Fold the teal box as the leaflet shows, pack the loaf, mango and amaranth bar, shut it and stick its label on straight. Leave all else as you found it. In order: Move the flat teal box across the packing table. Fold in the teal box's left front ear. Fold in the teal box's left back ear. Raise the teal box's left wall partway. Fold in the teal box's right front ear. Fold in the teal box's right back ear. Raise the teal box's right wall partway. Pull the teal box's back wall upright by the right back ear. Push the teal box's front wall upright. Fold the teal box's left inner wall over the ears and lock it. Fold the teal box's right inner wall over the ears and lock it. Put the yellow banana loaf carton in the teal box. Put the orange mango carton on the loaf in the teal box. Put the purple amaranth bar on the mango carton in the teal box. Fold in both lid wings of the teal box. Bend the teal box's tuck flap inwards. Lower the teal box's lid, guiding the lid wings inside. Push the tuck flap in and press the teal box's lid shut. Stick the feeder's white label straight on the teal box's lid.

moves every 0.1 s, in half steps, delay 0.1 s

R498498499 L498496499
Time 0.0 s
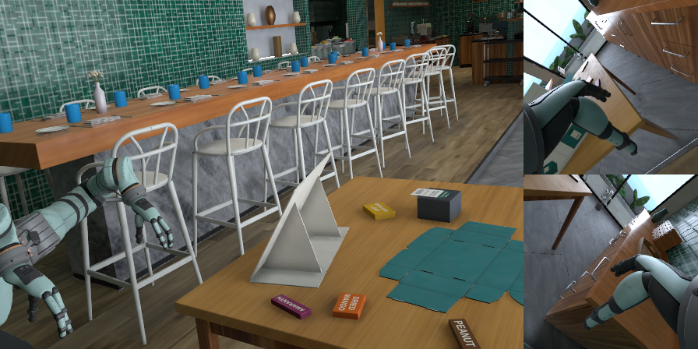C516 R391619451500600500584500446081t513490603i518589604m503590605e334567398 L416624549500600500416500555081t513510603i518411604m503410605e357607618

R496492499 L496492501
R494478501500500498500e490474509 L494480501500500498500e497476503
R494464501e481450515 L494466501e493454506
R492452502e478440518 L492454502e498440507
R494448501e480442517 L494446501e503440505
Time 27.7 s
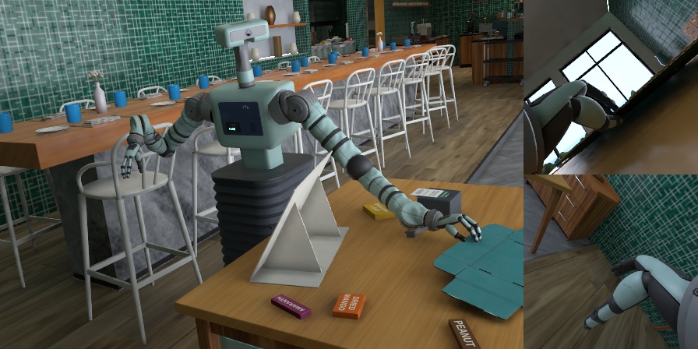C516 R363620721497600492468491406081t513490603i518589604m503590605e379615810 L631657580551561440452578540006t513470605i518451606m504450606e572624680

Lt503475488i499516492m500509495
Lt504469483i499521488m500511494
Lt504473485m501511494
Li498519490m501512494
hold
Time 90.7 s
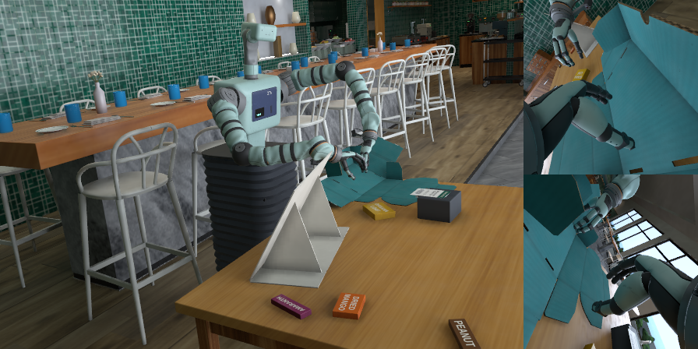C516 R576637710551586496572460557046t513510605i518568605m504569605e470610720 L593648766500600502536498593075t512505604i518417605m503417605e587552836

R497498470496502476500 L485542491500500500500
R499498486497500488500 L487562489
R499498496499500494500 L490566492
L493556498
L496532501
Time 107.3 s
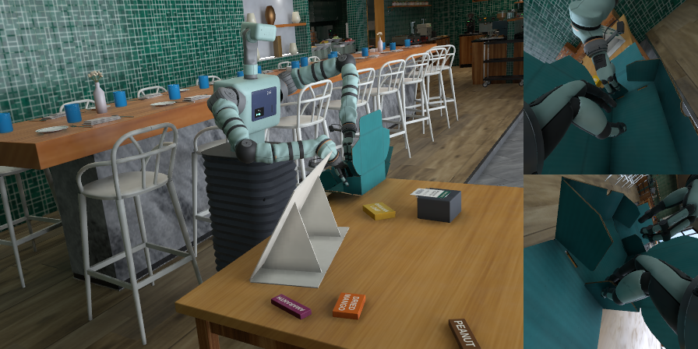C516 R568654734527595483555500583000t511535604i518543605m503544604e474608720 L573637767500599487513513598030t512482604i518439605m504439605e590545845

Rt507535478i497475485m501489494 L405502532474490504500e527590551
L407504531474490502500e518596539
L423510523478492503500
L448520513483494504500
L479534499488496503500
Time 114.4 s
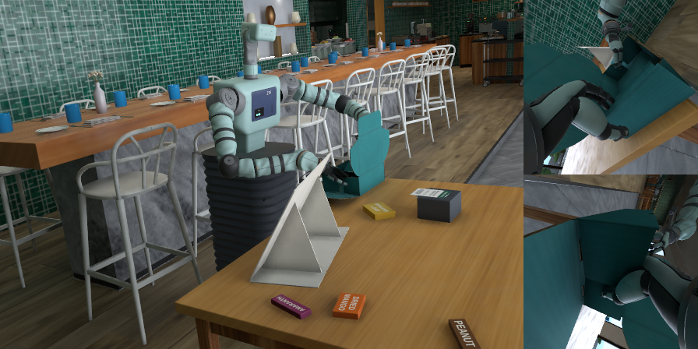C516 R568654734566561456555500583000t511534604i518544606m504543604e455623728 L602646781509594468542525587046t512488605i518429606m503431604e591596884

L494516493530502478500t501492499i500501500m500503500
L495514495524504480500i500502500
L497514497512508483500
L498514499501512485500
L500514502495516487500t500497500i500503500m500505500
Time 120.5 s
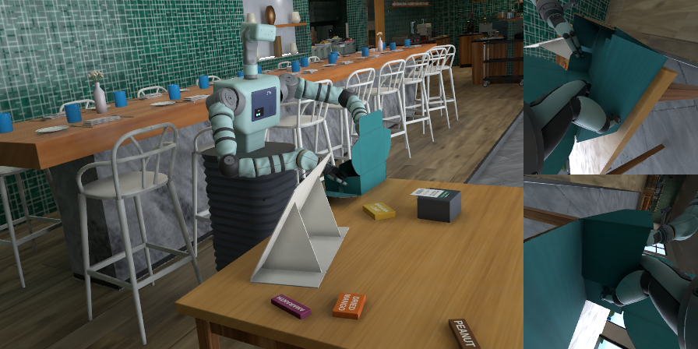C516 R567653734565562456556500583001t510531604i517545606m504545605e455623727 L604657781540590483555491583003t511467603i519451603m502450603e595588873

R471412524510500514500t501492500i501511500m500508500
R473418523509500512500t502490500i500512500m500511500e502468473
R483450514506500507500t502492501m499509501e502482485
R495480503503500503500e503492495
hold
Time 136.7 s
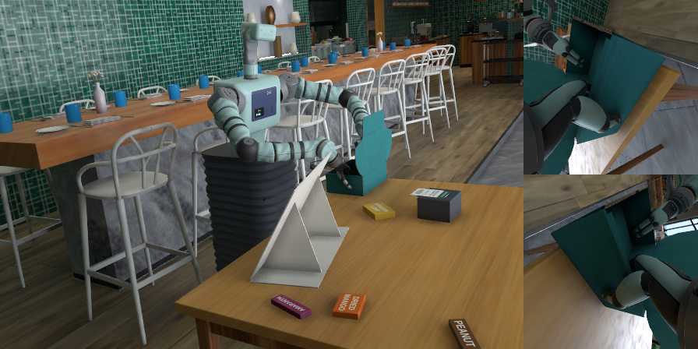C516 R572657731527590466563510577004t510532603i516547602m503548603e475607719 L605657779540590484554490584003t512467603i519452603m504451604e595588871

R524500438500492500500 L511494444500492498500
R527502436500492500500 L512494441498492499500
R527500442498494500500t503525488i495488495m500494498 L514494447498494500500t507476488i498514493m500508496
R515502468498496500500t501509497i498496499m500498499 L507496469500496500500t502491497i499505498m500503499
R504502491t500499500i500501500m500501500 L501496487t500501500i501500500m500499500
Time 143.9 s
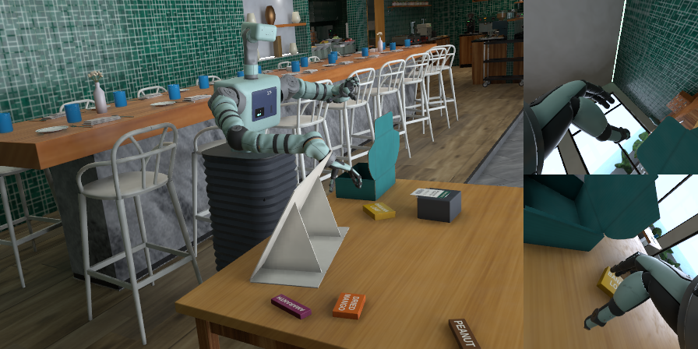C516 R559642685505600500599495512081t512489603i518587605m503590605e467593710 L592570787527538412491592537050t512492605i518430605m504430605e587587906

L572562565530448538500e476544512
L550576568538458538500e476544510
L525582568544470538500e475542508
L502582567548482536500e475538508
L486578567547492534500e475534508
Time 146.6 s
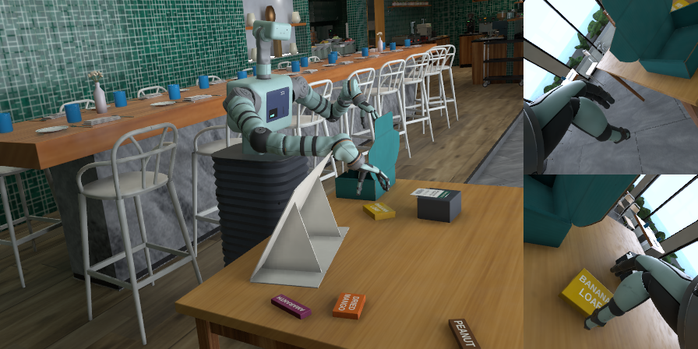C516 R583644672504600501598496518081t513489603i518587605m503590605e490593693 L612615819505600494434508575050t512492605i518430605m504430605e579609904

hold
hold
hold
hold
hold
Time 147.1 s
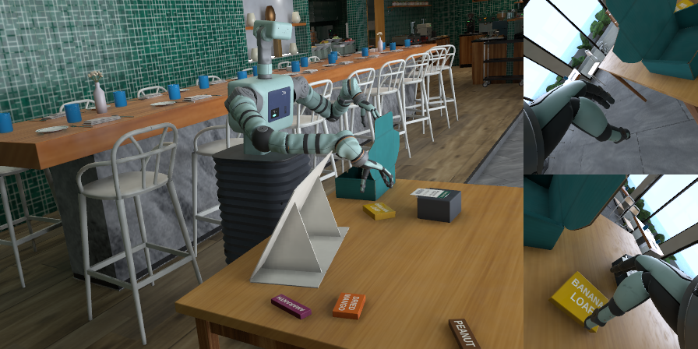C516 R584641672505600500598495519081t513489603i518587605m503590605e492593690 L611613821506600493433509574050t512492605i518430605m504430605e580609903

hold
hold
hold
hold
hold
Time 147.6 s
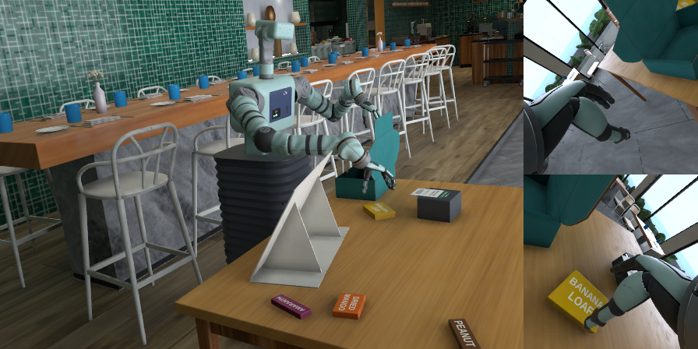C516 R585642671505600501598495518081t513489603i518587605m503590605e492593690 L612614820506600493433509574050t512492605i518430605m504430605e580609903

hold
hold
hold
hold
hold
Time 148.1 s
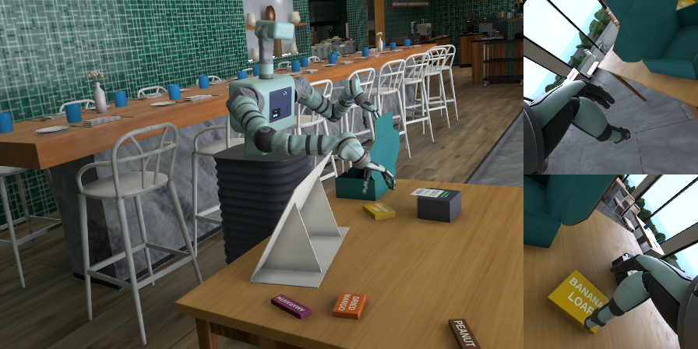C516 R585642671505600501598495519081t513489603i518587605m503590605e493593690 L613614819506600494433509574050t512492605i518430605m504430605e580609903

hold
hold
hold
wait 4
R496528501
R496560501
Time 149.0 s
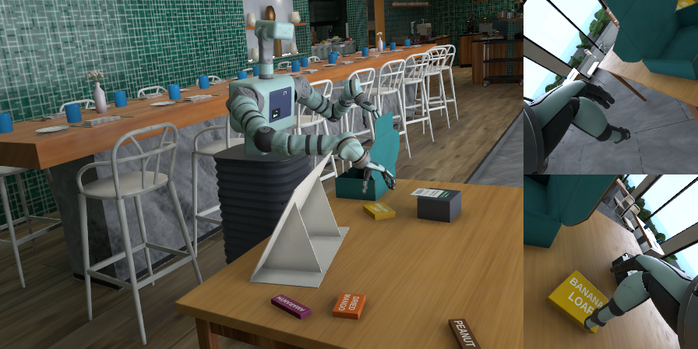C516 R585643671505600500598495519081t513489603i518587605m503590605e493593690 L612614820506600494433509574050t512492605i518430605m504430605e580609903

R494566501
R496554501501500498500
R496544501
R496536501
R499520502
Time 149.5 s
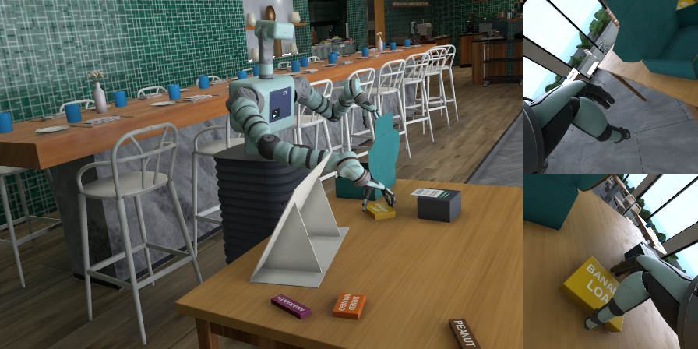C516 R585659671505600502598494519081t513489603i518587605m503590605e495601694 L612614820506600494433509574050t512492605i518430605m504430605e580609903

hold
hold
Rt500508502i500497501m500497500
Rt500510502i500492501m500492500
Rt500509501i500489500m500488500
Rt500502500i500499500m500494500
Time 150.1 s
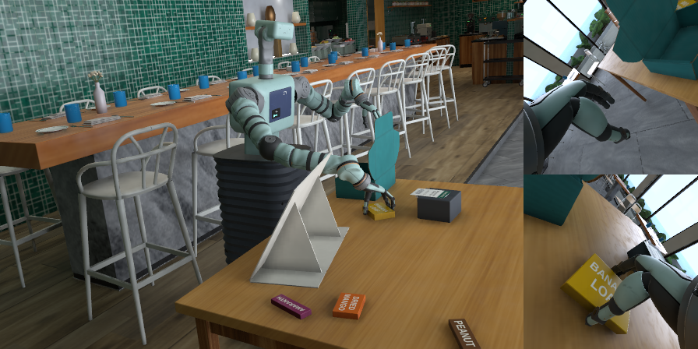C516 R585661672505600501598494519078t513495604i517584606m503586605e496602696 L612614820506600494433509574050t512492605i518430605m504430605e580609903

Rt500505501i500502499m500503500
Rt501511502i500502500m500503500
R498492500t500514502i500496501m500500501
R498472500t500510501i500493502m500498500
R498446500t500510500i500489502m500495500
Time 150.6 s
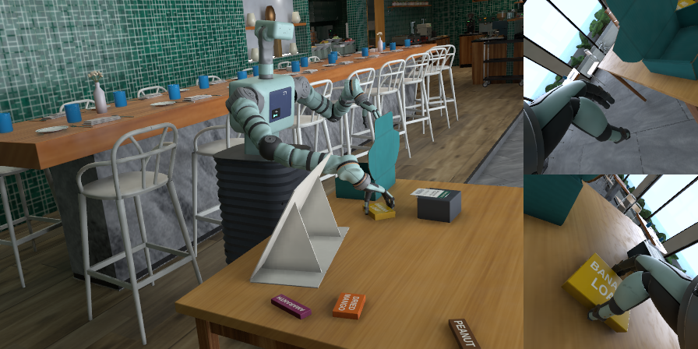C516 R585661671505600501598494519072t513500605i518585605m503584605e496602695 L612614820506600494433509574050t512492605i518430605m504430605e580609903

R497420503
R497408503i499491502
R498438500t501512501
R498476500
hold
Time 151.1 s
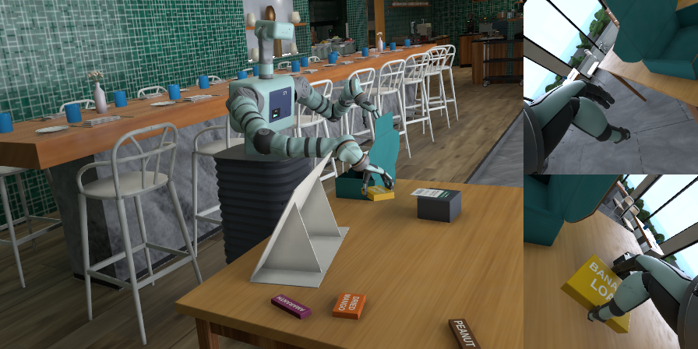C516 R584644671505600501598495519071t512499605i517583606m503582605e492594690 L612614820506600493433509574050t512492605i518430605m504430605e580609903

hold
hold
hold
R461476508500508500500
R423458513500518500500e404468468
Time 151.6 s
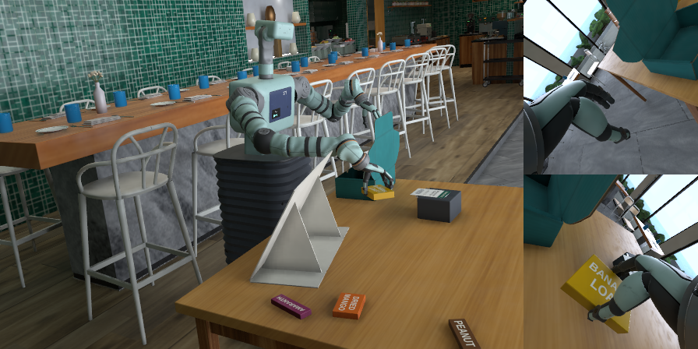C516 R584643672505600501598494518071t513499605i517583606m503582605e492594690 L613614820506600494433509574050t512492605i518430605m504430605e580609903

R408450521500520500500
R411448530500518500500
R422446544500518500500
R436446557502520501500
R456450573502520501500
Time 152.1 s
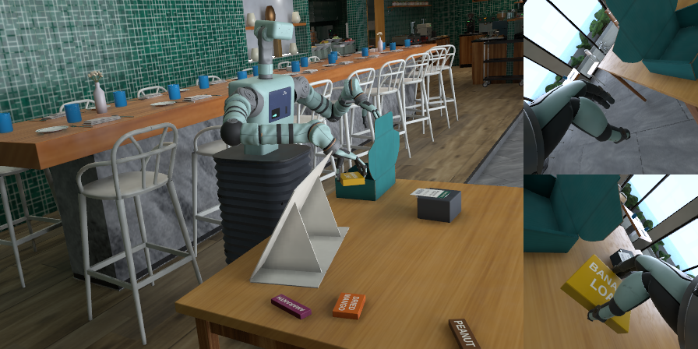C516 R562629679506600499600494499071t513499605i517583606m503582605e465582684 L612614820506600494433509574050t512492605i518430605m504430605e580609903

R476454586502518501500
R498462593502518501500
R517470595500518500500
R533480593500520500500
R545488590502520500500
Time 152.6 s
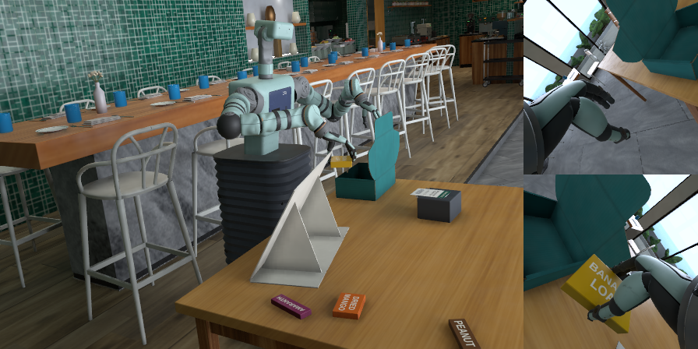C516 R560620703505600499598495481071t513499605i517583606m503582605e463576683 L612614820506600494433509574050t512492605i518430605m504430605e580609902

R553494588502518500500
R556500585500518500500
R557506581500518500500
R560514576502520500500
R561522573502520500500
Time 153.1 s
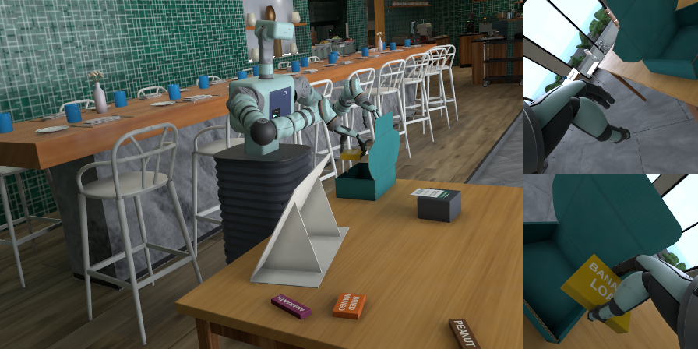C516 R575621726504600498593495464071t513499605i517583606m503582605e490585687 L613614820506600494433509574050t512492605i518430605m504430605e580609902

R560532570500518498500
R551548557500518498500
R540558544500518500500
R520540524500512500500t499512501i500492501m501498500
hold
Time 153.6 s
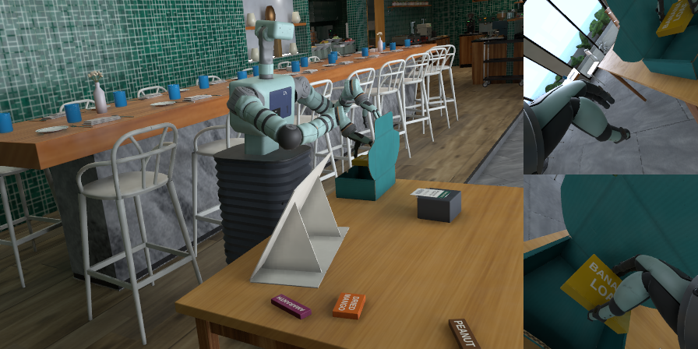C516 R590633742504600497586496448071t513499605i517583606m503582605e513595701 L613614820506600494433509574050t512492605i518430605m504430605e580609903

hold
hold
R498498499
Rt502511501
R498516499
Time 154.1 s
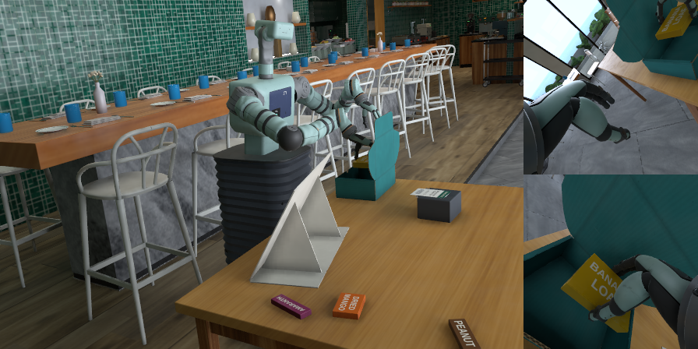C516 R590634742504600497585495448071t511499605i518582606m504583605e514596703 L613614820506600493433509574050t512492605i518430605m504430605e580609903

R495548497
R495568497
R496572499
R496564499500500498500
R496554499
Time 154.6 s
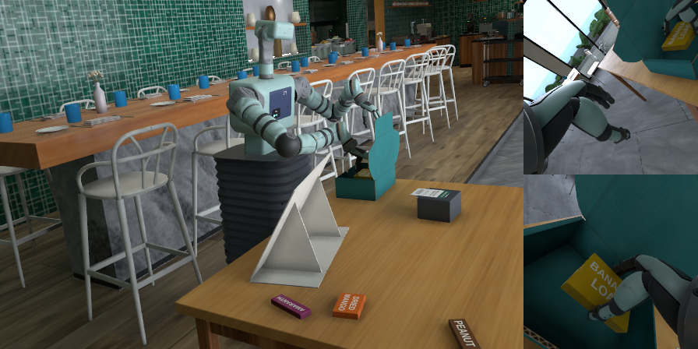C516 R589650741504600497585495448071t513499605i518582606m504583605e511603705 L613614820506600493433509574050t512492605i518430605m504430605e580609903

R498542499
R498532500
R496520501t500506501i500497501m500498500
Rt500501500i500499500m500500501e502498500
R498498500t500499500i500501500m500501500
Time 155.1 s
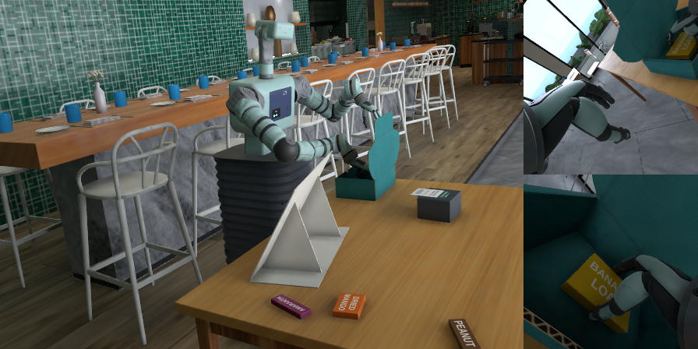C516 R589660741504600497585495448072t513498605i518583606m504583605e509608707 L613614820506600493433509574050t512492605i518430605m504430605e580609903

Rt500498500i500501500m500502500
Ri500502500m500503500
Rt500498500i500502500m500503500
Rt500495499i500503499m500504500
Rt500495499
Rt500496499i500503499
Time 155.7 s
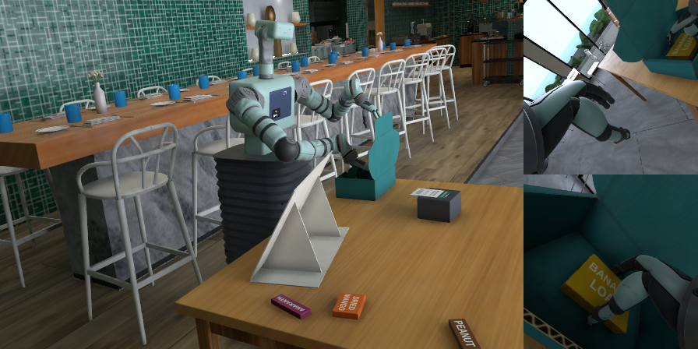C516 R589660741505600497585495448081t512493604i518586605m504587606e510607707 L613614820506600493433509574050t512492605i518430605m504430605e580609903

hold
hold
hold
Rm500501500
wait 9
R497498497
hold
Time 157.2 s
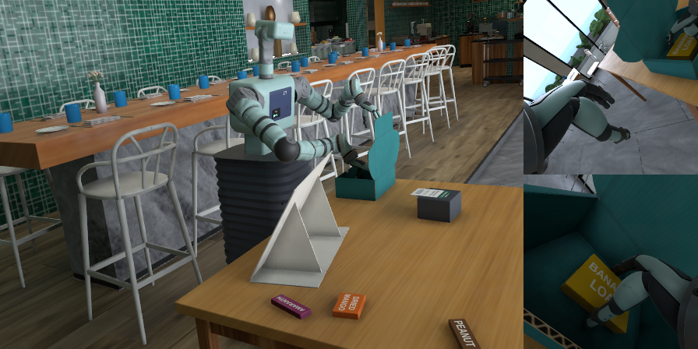C516 R589660741505600497585495448081t512490603i518588604m504589606e510607707 L613614820506600493433509574050t512492605i518430605m504430605e580609903

hold
hold
R498472500
R498444500
R498426499
R498416499e513464485
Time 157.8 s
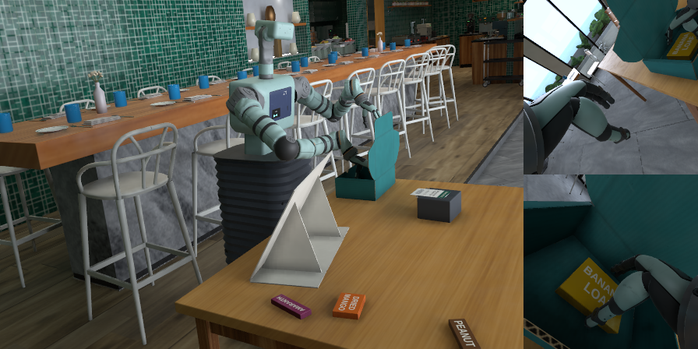C516 R589654741505600497585495448081t512490603i518588604m504589606e510606706 L613614820506600493433509574050t512492605i518430605m504430605e580609903

R498412499e517458484
R498416499e516462488
R498448500
R498480500
hold
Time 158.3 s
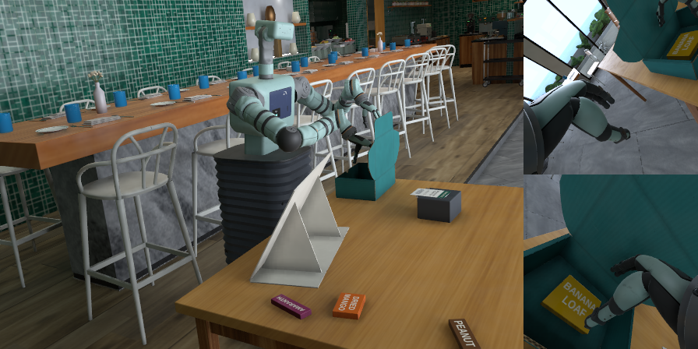C516 R589634741505600497585495448081t512490603i518588604m504589606e513597702 L613614820506600493433509574050t512492605i518430605m504430605e580609903

hold
R483462496 L501496545
R465426492 L505496589e432504560
R458410490 L506496608e419510557
R461410485 L506498601e425510545
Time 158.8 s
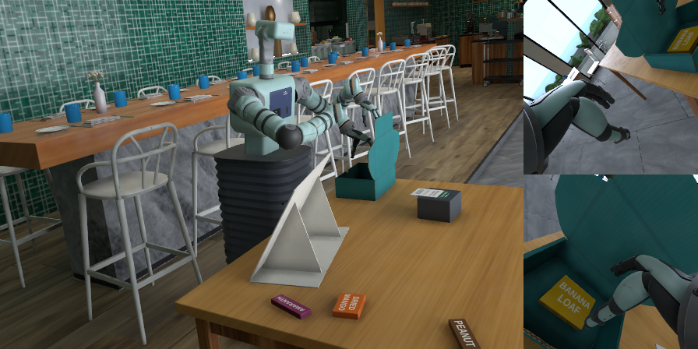C516 R586627740505600497585495448081t512490603i518588604m504589606e512593700 L614614829506600493433509574050t512492605i518430605m504430605e573609909

R464412478 L503498561
R465414474 L501498520
R464414470
R464412470
R460412473
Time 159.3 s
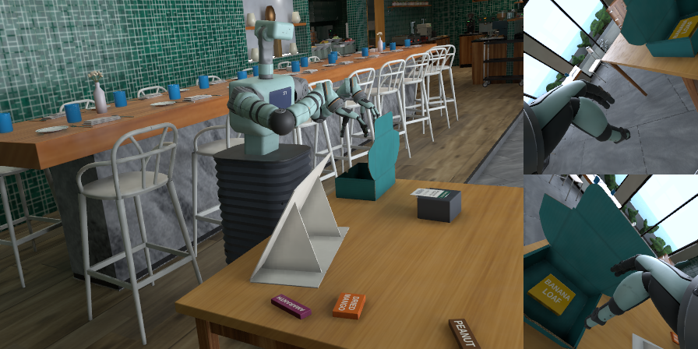C516 R577603734505600497585494448081t512490603i518589604m504589606e507577692 L615614843506600493433509574050t512492605i518430605m504430605e562611915

R458412473
R458416473
R459422475
R473452484e476472494
R490482494
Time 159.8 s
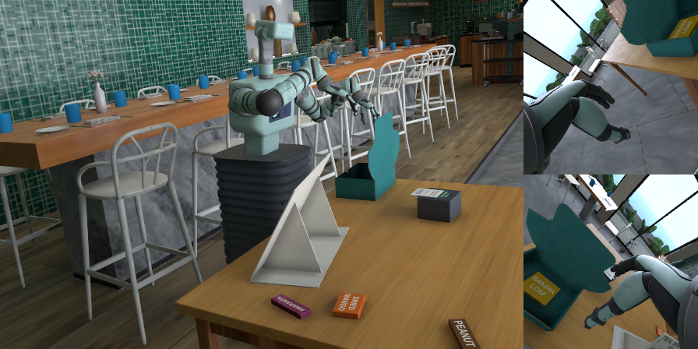C516 R566581727505600497585494448081t512490603i518589604m504589606e496559686 L615614843506600493433509574050t512492605i518430605m504430605e562610916

hold
hold
hold
hold
L496496499
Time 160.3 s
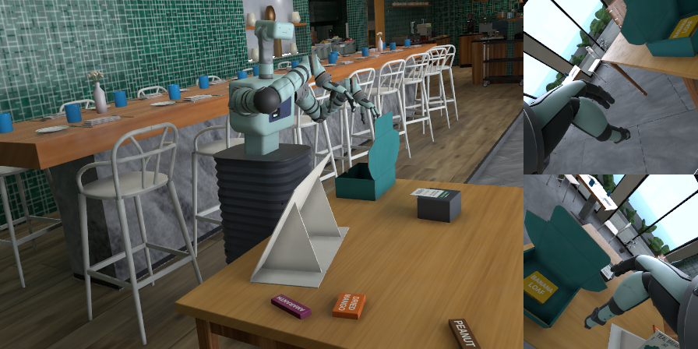C516 R565579726504600497585495448081t512490603i518589604m504589606e495558686 L615614843506600493433509574050t512492605i518430605m504430605e562610915

L497496497
hold
hold
hold
hold
B500496501
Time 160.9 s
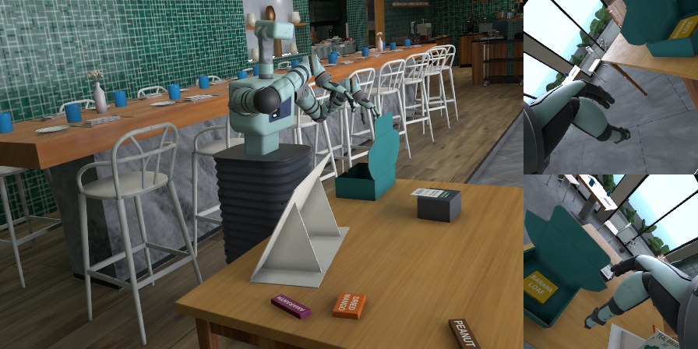C516 R565579726504600497585495448081t512490603i518589604m504589606e496558686 L615614843506600494433509574050t512492605i518430605m504430605e563610915

B500486506
B500471511
B501457516
B501448520
B500443522
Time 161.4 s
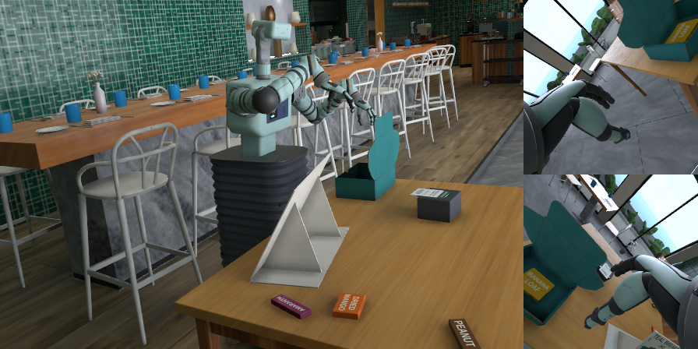C516 R563579720504600497587495450081t512490603i518589604m504589606e492559676 L608615838506600493431509572050t512492605i518430605m504430605e554610908

B500444521
B501450519
B501460516
B500473511
B500488505
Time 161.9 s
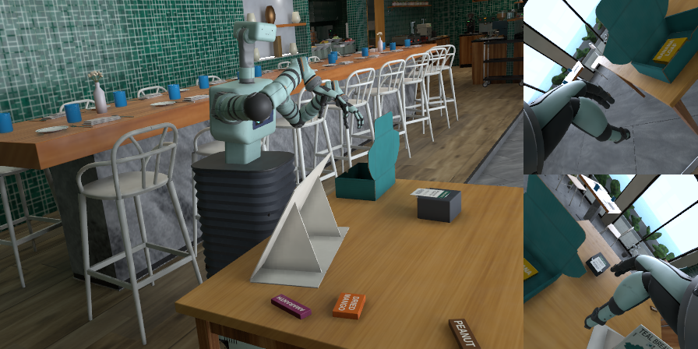C516 R554579699505600498590495457081t512490603i518589604m504589606e489558653 L591614820507600495426509566050t512492605i518430605m504430605e532610888

B499491503
B497481507
B496465514
B495453519
B494446521
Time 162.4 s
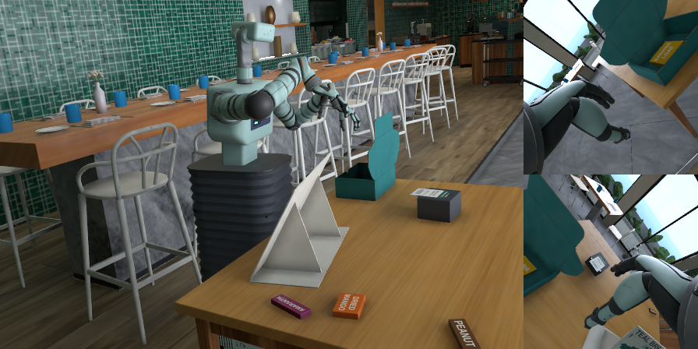C516 R553579697504600497591495460081t512490603i518589604m504589606e487558644 L585615818506600493424509564050t512492605i518430605m504430605e523610881

B494444522
B495447521
B495455518
B496468513
B498482507
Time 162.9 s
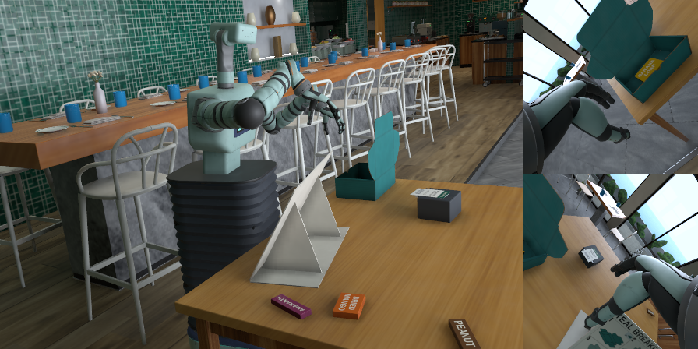C516 R542579674505600499594495467081t512490603i518589604m504589606e483558622 L565614799507600495419509558050t512492605i518430605m504430605e500610860

R500496510 B499491504
B497486506
B493472512
B490459517
B488450521
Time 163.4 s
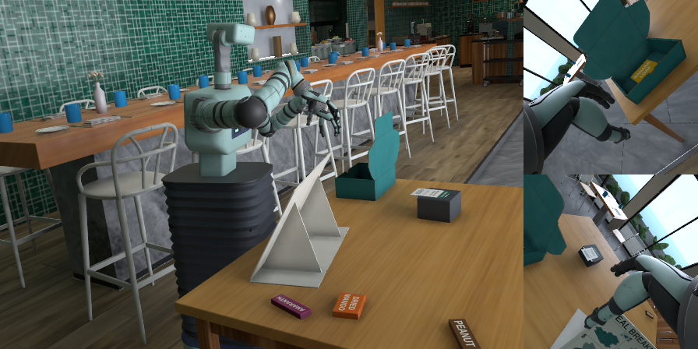C516 R541579672504600497595495470081t512490603i518589604m504589606e481558613 L560616797506600494417509555050t512492605i518430605m504430605e490610852

B487445522
B487446522
B489453520
B492464515
B495478509
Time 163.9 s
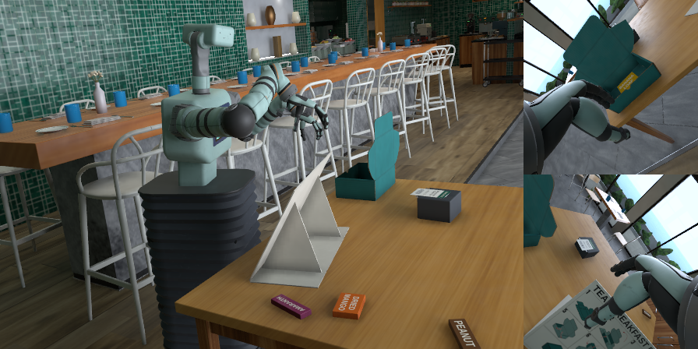C516 R529579651505600499597495478081t512490603i518589604m504589606e477558592 L538613778508600496413509549050t512492605i518430605m504430605e466610831

B497490504
B496489505
B492478509
B487464515
B484454519
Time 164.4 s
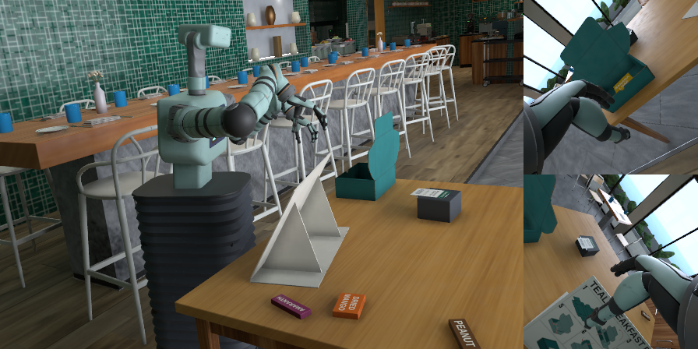C516 R528579649505600498598495481081t512490603i518589604m504589606e475558584 L533615775507600495412509546050t512492605i518430605m504430605e457610823

B482448521
B482447521
B483451519
B486460516
B490472512
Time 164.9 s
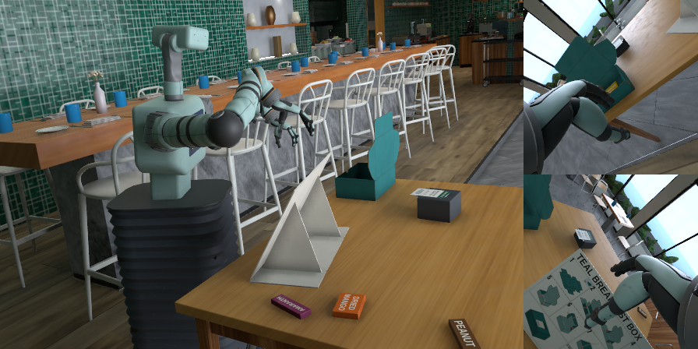C516 R515579628505600500599495488081t512490603i518589604m504589606e469558564 L511613755508600497408509539050t512492605i518430605m504430605e434610800

B495486506
hold
hold
hold
hold
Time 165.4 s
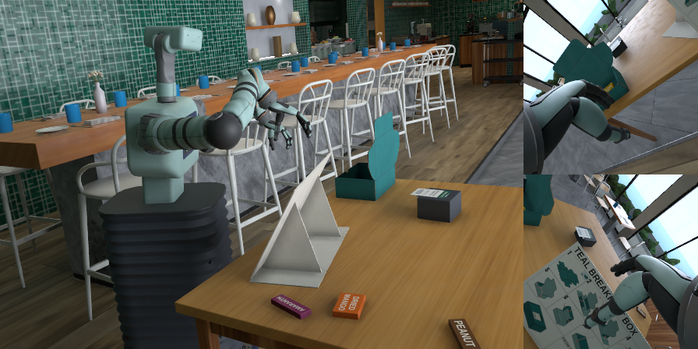C516 R513579625505600500599495490081t512490603i518589604m504589606e468558558 L506614751508600497407509537050t512492605i518430605m504430605e427610794

hold
hold
hold
hold
R517496459502502500500t500501500i500499500m500498499
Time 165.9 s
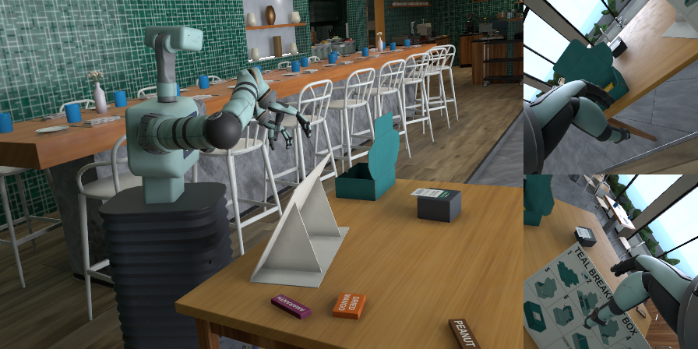C516 R513579625505600500599495490081t512490603i518589604m504589606e468558558 L506614751508600497408509537050t512492605i518430605m504430605e427610794

R533496416504506499500
R536498396506506499500m500499500e448542457
R536500394505506497500e452542464
R536504396505508497500e456536472
R535508401504508499500e459532475
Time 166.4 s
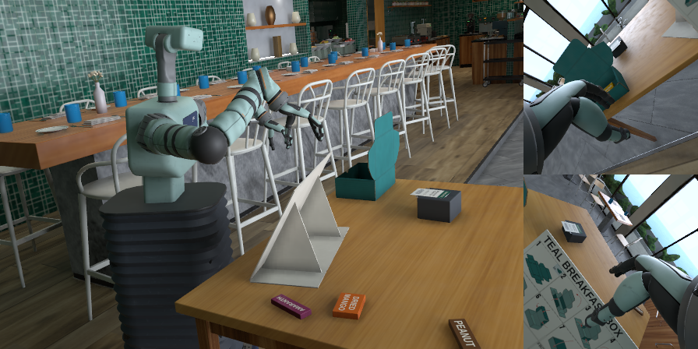C516 R521579605506600504599495486081t512491603i518584606m504588605e457566549 L506614751508600497408509537050t512492605i518430605m504430605e427610794

R533510401503506497500e462528480
R531514400503506497500e468530485
R529518400505508497500
R527524399506508499500
R523530402504506499500
